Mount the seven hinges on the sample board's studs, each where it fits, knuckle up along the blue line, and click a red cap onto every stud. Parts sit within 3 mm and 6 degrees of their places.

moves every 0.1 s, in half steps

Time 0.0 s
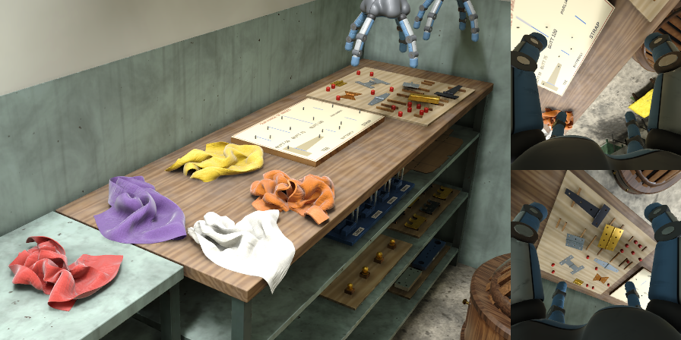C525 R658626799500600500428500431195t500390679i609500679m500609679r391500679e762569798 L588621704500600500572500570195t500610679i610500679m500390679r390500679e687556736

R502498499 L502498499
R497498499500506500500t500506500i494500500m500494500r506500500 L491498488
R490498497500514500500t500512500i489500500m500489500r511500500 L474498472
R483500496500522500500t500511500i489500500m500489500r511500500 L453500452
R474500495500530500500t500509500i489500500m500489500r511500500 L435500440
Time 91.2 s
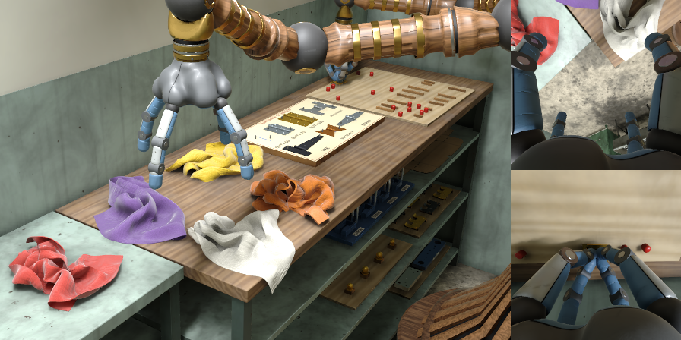C525 R577676826500600500401500485002t500490679i512500680m500512680r489500679e679607799 L474620520500600500549500587195t500610679i610500679m500390679r390500679e528590599

hold
hold
R499470494
R495446484500498500500e487470508
R481444459500486500500
R468460432500474500500
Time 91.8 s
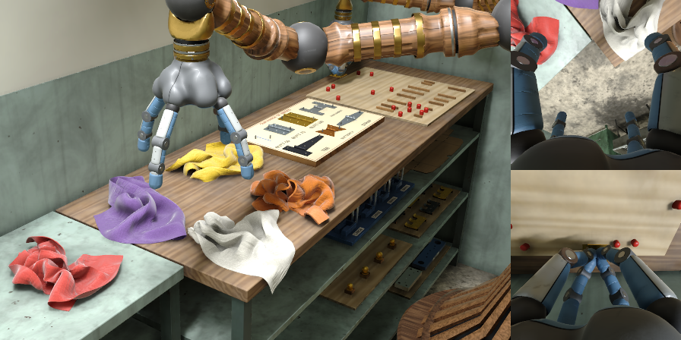C525 R575667822500600500402500481002t500490679i512500680m500512680r489500679e678603800 L474620520500600500549500587195t500610679i610500679m500390679r390500679e528590599

R458478412500468500500
R454494404500468500500e453498490
R455500403498468499500e449498488
R454498404498468499500e446500486
R452498403499468502500e443502483
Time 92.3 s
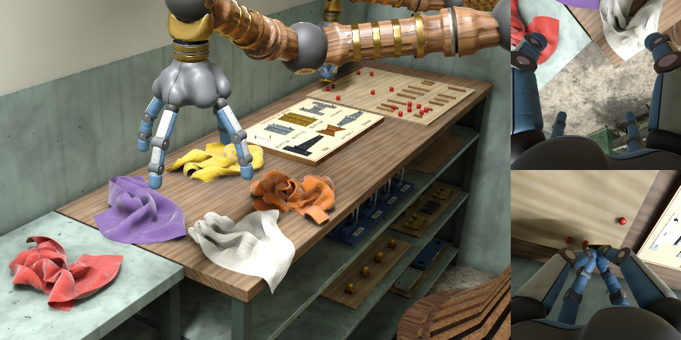C525 R562665796500600500412500453002t500490679i512500680m500512680r489500679e667602798 L474620520500600500549500587195t500610679i610500679m500390679r390500679e528590599

R454498404499466502500e440500481
R455498403500466500500e439498478
R455500403500468500500e434500474
R454498404499468502500e434500472
R454498404497468500500e434498469
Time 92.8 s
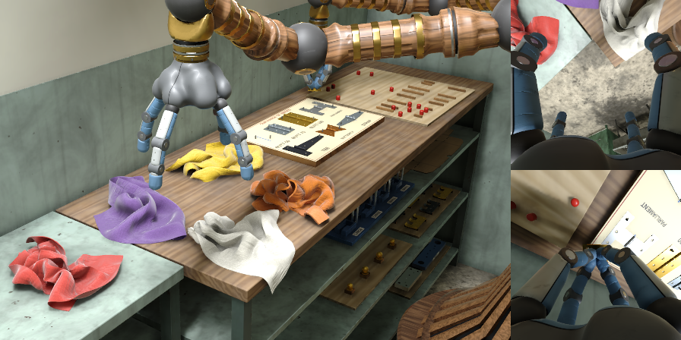C525 R549665770500600501431501428002t500490679i512500680m500512680r489500679e651601792 L474620520500600500549500587195t500610679i610500679m500390679r390500679e528591599

R455498405499468502500e432498465
R455498405499468502500e431496462
R454498404499468502500e429494458
R454498404500466500500e428496453
R455498405500466500500e426492449
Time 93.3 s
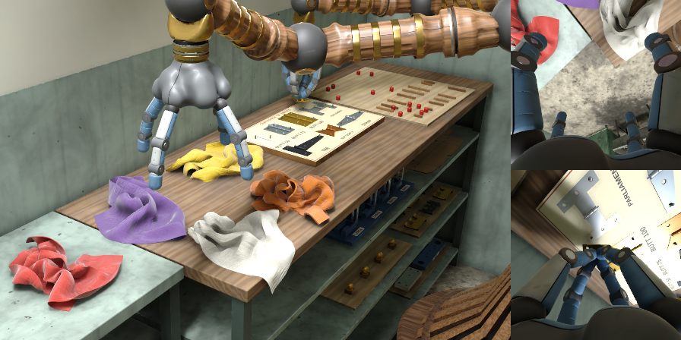C525 R535665743501600500457500410002t500490679i512500680m500512680r489500679e632600782 L474620520500600500549500587195t500610679i610500679m500390679r390500679e528591599

R455498405499468502500e432492448
R455498405499468502500e431490442
R456498404499468502500
R456498404499468502500
R455498405499468502500
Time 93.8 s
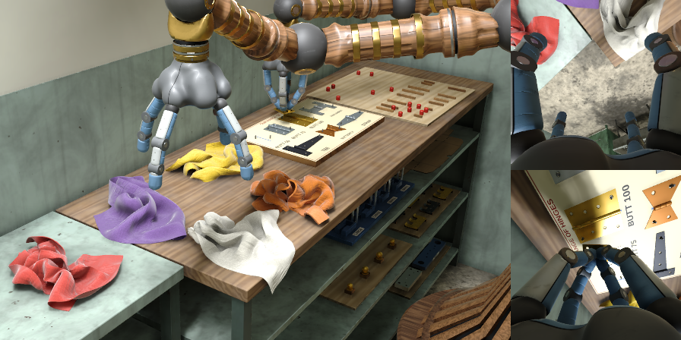C525 R522665717501600500487500401002t500490679i512500680m500512680r489500679e614597766 L474620520500600500549500587195t500610679i610500679m500390679r390500679e528590599

R454496404500468503500e437486424
R455498405500468503500e441484422
R459504413499466502500e448490422
R464514424499468502500
R476524448500482503500
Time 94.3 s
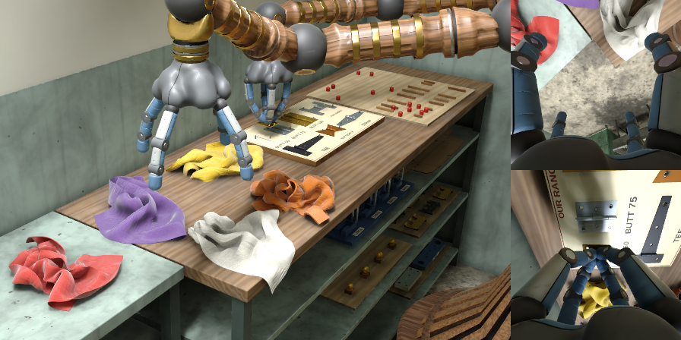C525 R510666692501600500518500402002t500490679i512500680m500512680r489500679e600594746 L474620520500600500549500587195t500610679i610500679m500390679r390500679e528591599

R490532470
R499522492499500502500
R503506500
hold
hold
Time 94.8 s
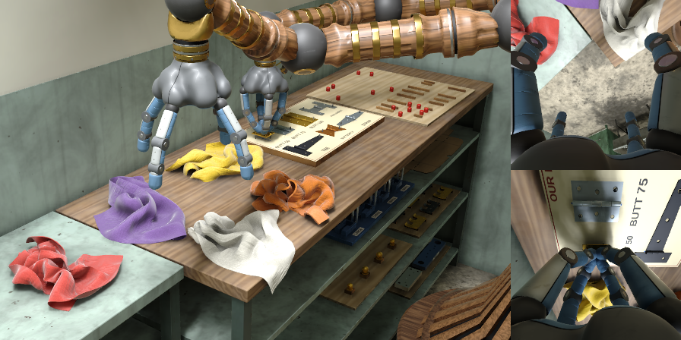C525 R508671688500600500520500402002t500490679i512500680m500512680r489500679e598597742 L474620520500600500549500587195t500610679i610500679m500390679r390500679e528590600

hold
hold
hold
R505498504
hold
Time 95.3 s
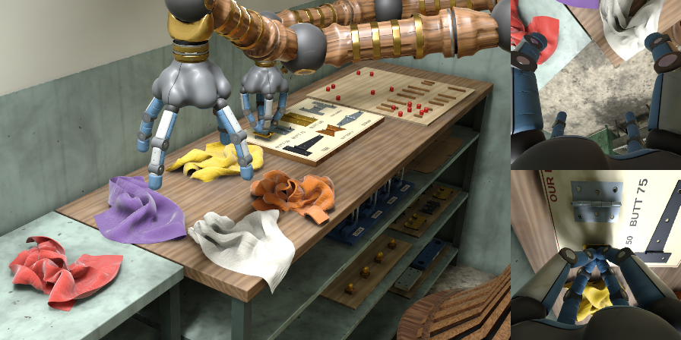C525 R508671688500600500520500402002t500490679i512500680m500512680r489500679e598597742 L474620520500600500549500587195t500610679i610500679m500390679r390500679e528590599

hold
hold
R503502500
R503508500
R503512500
R502510501
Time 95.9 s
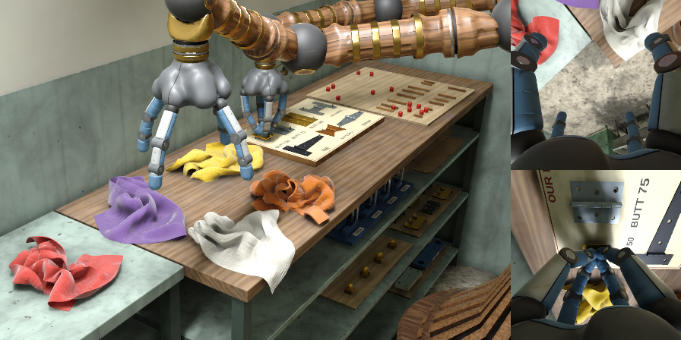C525 R508673688500600500520500402002t500490679i512500680m500512680r489500679e598598742 L474620520500600500549500587195t500610679i610500679m500390679r390500679e528590599

R504506501
R504500501500500503500
hold
R503498500500500500500
hold
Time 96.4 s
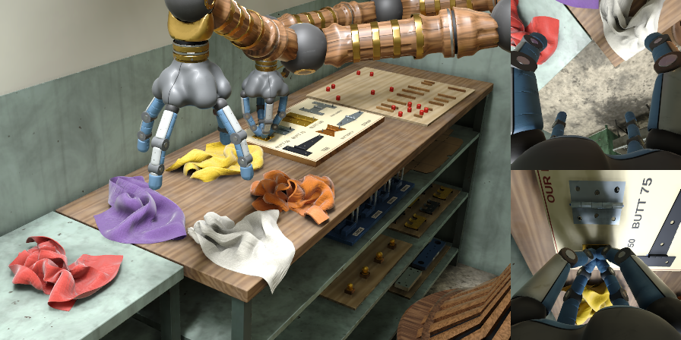C525 R508674688500600500520500402002t500490679i512500680m500512680r489500679e599598742 L474620520500600500549500587195t500610679i610500679m500390679r390500679e528590599

hold
Rr509500495
Rt500503497i494500496m500494496r506500496
Rt500499499i499500498m500499498r500500498
Rt500495499i503500499m500503499r497500499
Rt500496500r496500500
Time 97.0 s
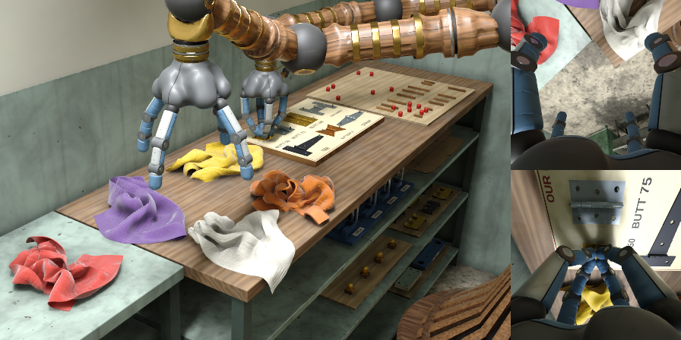C525 R508674688500600500520500402007t500487678i513500679m500513679r487500678e599598742 L474620520500600500549500587195t500610679i610500679m500390679r390500679e528590599

hold
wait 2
R503496502
hold
R503494502t500497500i504500500m500503500r497500500
R504478501t500494500i506500500m500506500r495500500
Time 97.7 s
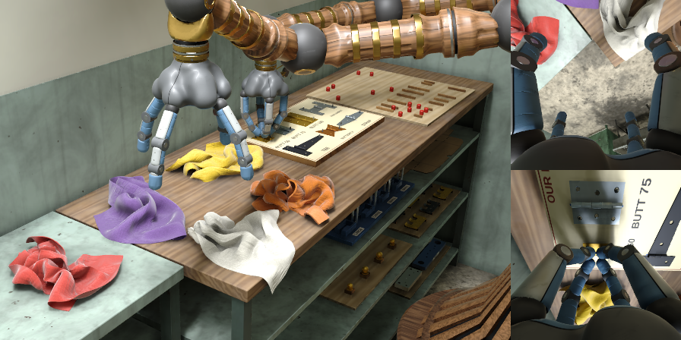C525 R508674688500600500520500402011t500485679i515500678m500515679r484500679e599598742 L474620520500600500549500587195t500610679i610500679m500390679r390500679e528590599

R507460508
R524456532e511476533
R542462561
R555478577
R559492585498498499500
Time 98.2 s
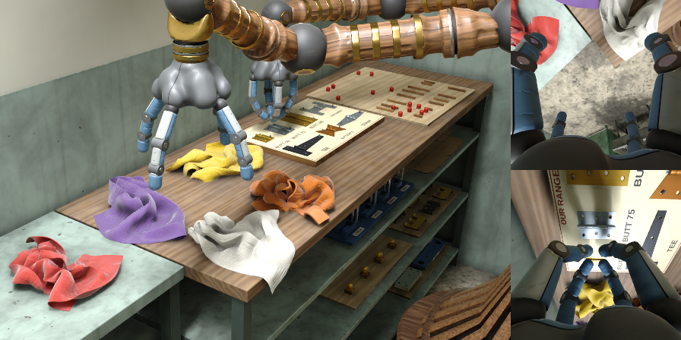C525 R516665699499600500520500402022t500479679i520500678m500521679r480500679e605595755 L474620520500600500549500587195t500610679i610500679m500390679r390500679e528590599

R561498586e555508570
R561500586e558506567
R561500586e560506564
R561500586501498498500e561506559
R561498586e562504555
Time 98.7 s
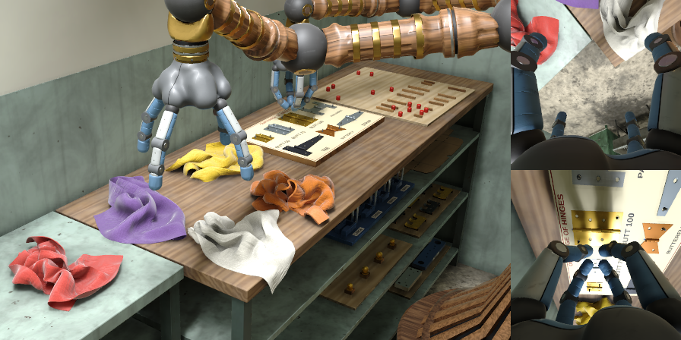C525 R532665723499600500522500402022t500479679i520500679m500521679r480500679e623597775 L474620520500600500549500587195t500610679i610500679m500390679r390500679e528591599

R561498586e562502550
R561498586e566502548
R561498586e567504544
R562500585501498498500e571504542
R560500584e569500538
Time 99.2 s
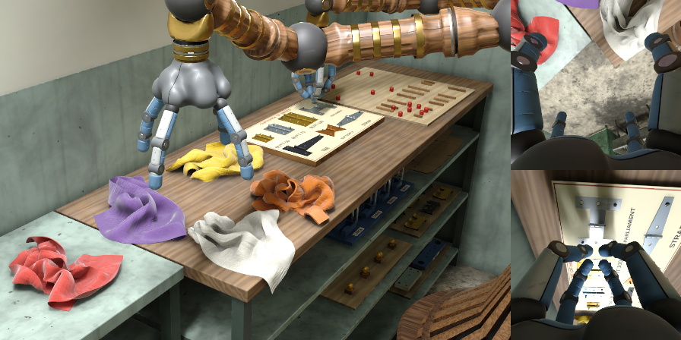C525 R548665746499600500523500403022t500479679i520500679m500521679r480500679e644597790 L474620520500600500549500587195t500610679i610500679m500390679r390500679e528590599

R559498585e567498534
R561498586e569498531
R561498586498498499500e569498528
R559500585e567498524
R559508582e563502519
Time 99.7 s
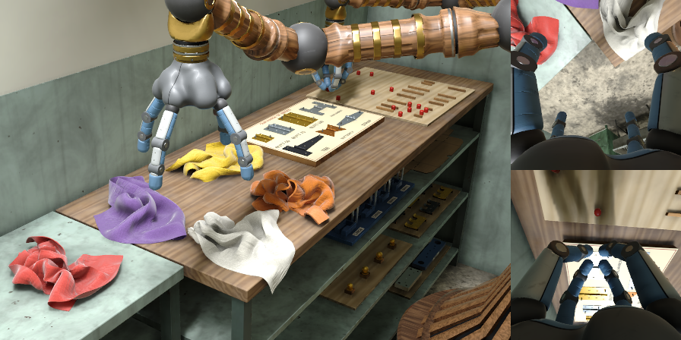C525 R564665770500600500524500403022t500479679i520500679m500521679r480500679e665597799 L474620520500600500549500587195t500610679i610500679m500390679r390500679e528591599

R553516573
R537526552
R520532527
R509522509503498500500
hold
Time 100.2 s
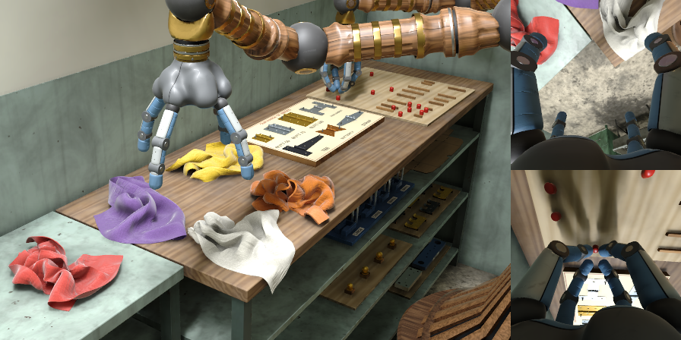C525 R572671782500600500525500403022t500479679i520500679m500521679r480500679e675600801 L474620520500600500549500587195t500610679i610500679m500390679r390500679e528590599

R501498498
hold
hold
hold
R502516501500502500500
